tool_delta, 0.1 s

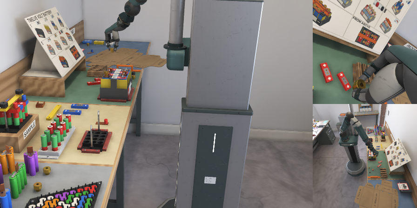R -207 419 1774, 0 100 1, -82 -1 57, 8, tips 15 30 124, 16 61 126, 7 45 62. Base. Camera 1431, 1 37 93, 100 -4 0

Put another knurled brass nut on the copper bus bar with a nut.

R556471493500500488492t502510497i500491497m500500500 B500500500
